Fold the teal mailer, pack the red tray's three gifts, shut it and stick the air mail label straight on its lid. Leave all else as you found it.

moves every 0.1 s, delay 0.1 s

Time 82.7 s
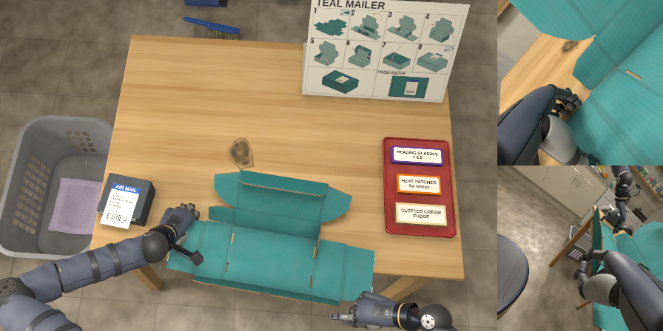C566 R571843300480598506406479525000t533578594i529610621m505541564r490537559l478537555e631790221 L462843356500600500463500407086t513507623i521406625m504407625r488411622l473412610e385767300

R503493519
R504489527
R502487532
R496489532
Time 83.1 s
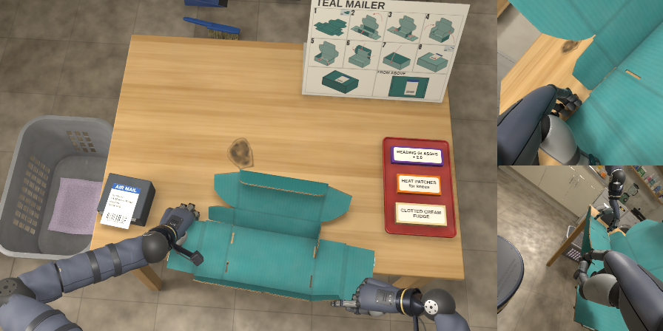C566 R573839309480598505406479525000t533578594i529609621m505541564r490537559l478537555e633791229 L462843356500600500463500407086t513507623i521406625m504407625r488411622l473412610e385767300

R488493529500500500500
R482496524i499500500
R478498521500499499500i499501500
R476500520500496497500
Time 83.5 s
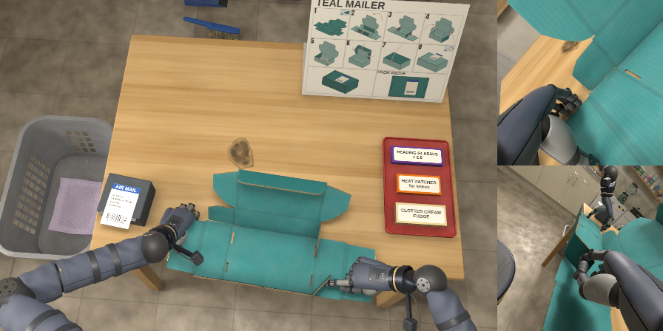C566 R568836320480598505405479525000t533578594i529608622m505541564r490537559l478537555e633795242 L462843356500600500463500407086t513507623i521406625m504407625r488411622l473412610e385767300

R474502518499493496500
R473505514499492496500i500503499
R473506509499492495500
R474507505500491495500i500503499
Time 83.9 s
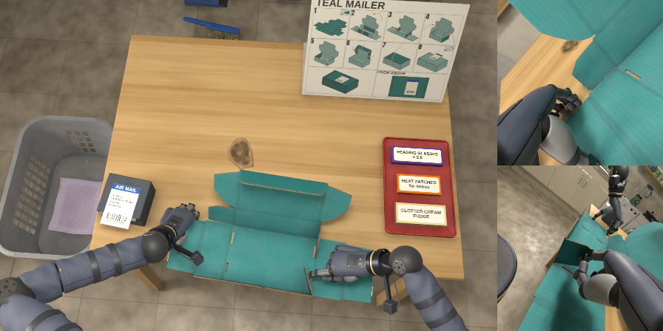C566 R557837326485599502402485515000t533578594i528608622m505541564r490537559l478537555e628802257 L462843356500600500463500407086t513507623i521406625m504407625r488411622l473412610e385767300

R476508500500491496500i500503499
R480509493500491497500
R485508492500493498500
hold
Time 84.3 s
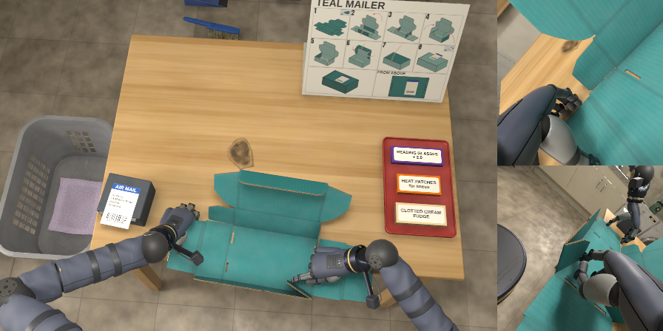C566 R548840325491600501400491501000t533578594i528611621m505541564r490537559l478537555e622807265 L462843356500600500463500407086t513507623i521406625m504407625r488411622l473412610e385767300

hold
Ri501500500
R499501501
hold
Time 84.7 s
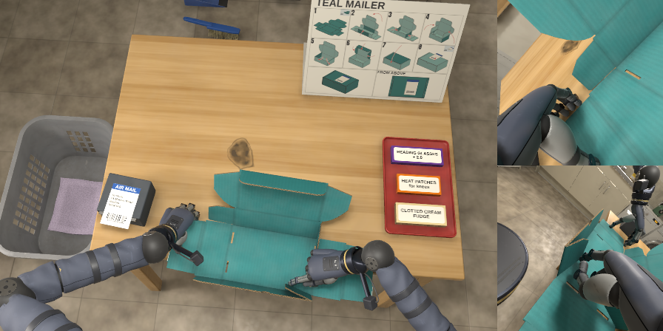C566 R547841324491600501400491500000t533578594i528611621m505541564r490537559l478537555e621808266 L462843356500600500463500407086t513507623i521406625m504407625r488411622l473412610e385767300

Ri501499501
hold
hold
Ri500499500
R504499504500502500500i500499500
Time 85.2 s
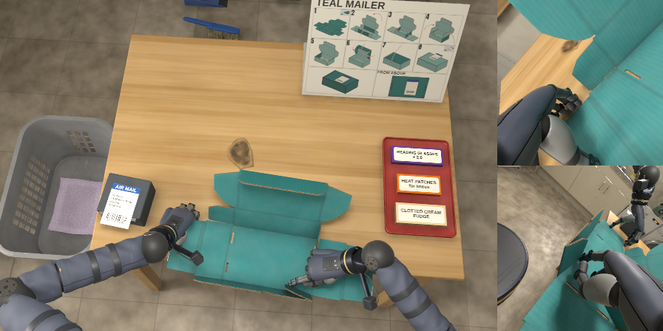C566 R547841324491600500400491500000t533578594i529611622m505541564r490537559l478537555e621808266 L462843356500600500463500407086t513507623i521406625m504407625r488411622l473412610e385767300

R514496509500506502500
R522494510500510504500
R526495505500511504500
R527497499500510504500
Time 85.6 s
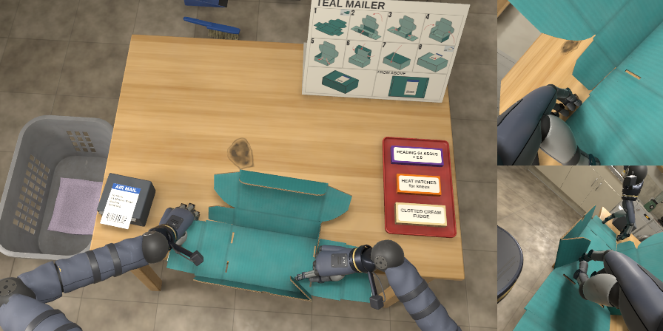C566 R552839327488599502401488509000t533578594i529610622m505541564r490537559l478537555e624805262 L462843356500600500463500407086t513507623i521406625m504407625r488411622l473412610e385767300

R527498493500509505500
R525498487501508504500e515484465
R523498480501507503500
R521499474500507502500e517470461
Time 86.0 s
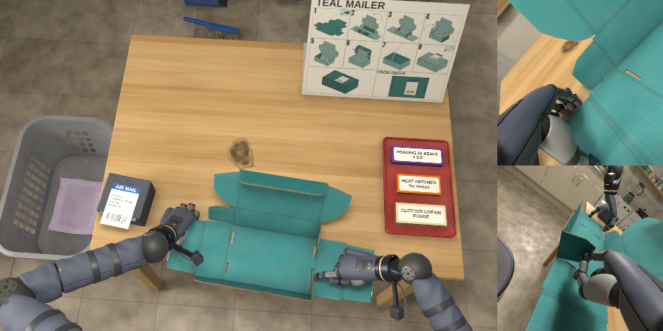C566 R564838323482598505404481522000t533578594i529610622m505541564r490537559l478537555e631799249 L462843356500600500463500407086t513507623i521406625m504407625r488411622l473412610e385767300

R519501468500506501500e513469458
R517502464499506500500e497487449
R512502473499504499500e489501459
R505502489499502499500e493503482
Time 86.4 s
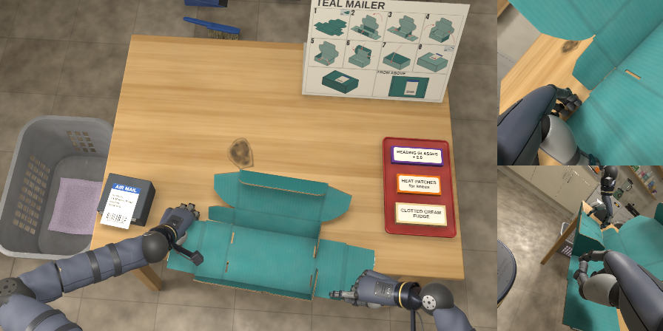C566 R573837310480598507408478531000t533578594i529610622m505541564r490537559l478537555e634789229 L462843356500600500463500407086t513507623i521406625m504407625r488411622l473412610e385767300

R501501500
R500501502
hold
R498509499
